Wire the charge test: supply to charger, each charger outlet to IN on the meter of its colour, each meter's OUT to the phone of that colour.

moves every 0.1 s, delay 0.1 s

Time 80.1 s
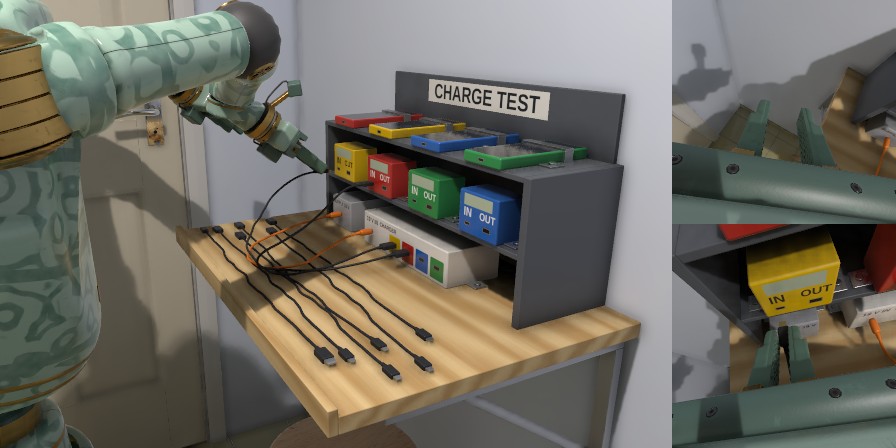C517 R493562532568565534545500411011e471502447 L447550569553564556572501431029e352515567

hold
hold
R505499502
R509499504501500499500
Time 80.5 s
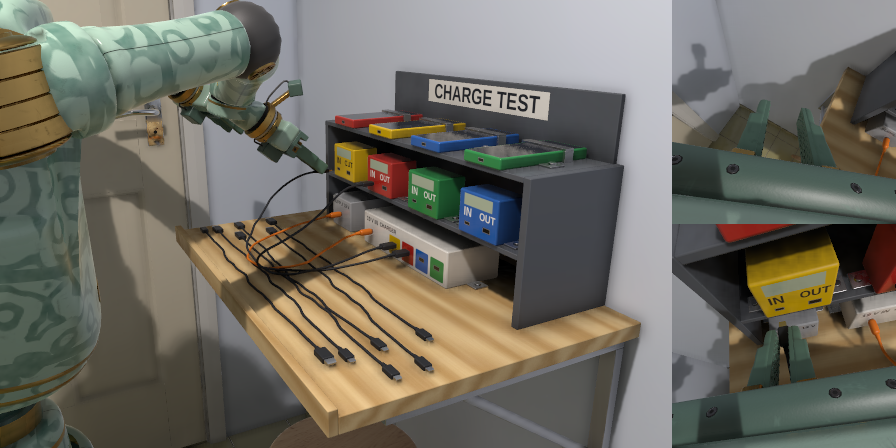C517 R494562532568565534545500411011e471502447 L447550569553564556572501431029e352515567

R509499504
R507499503
R507499503
R507499504
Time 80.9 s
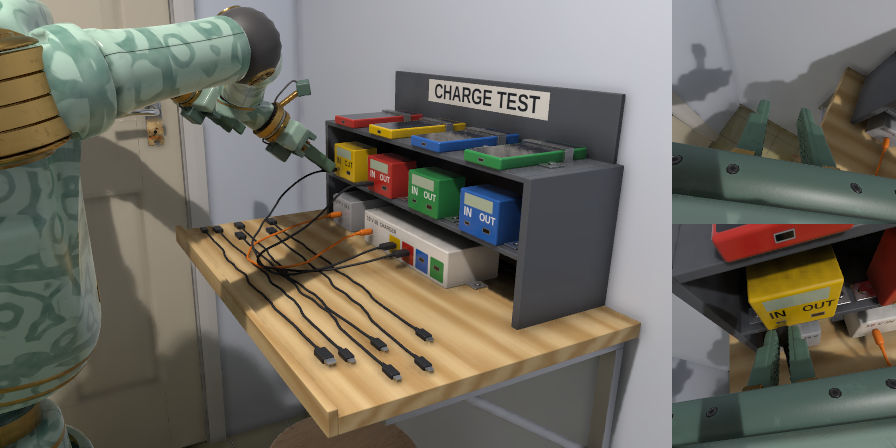C517 R497562534568565534545500411011e471504447 L447550569553564556572501431029e352515567

R510500505
R512500506501499499500
R512500505
hold
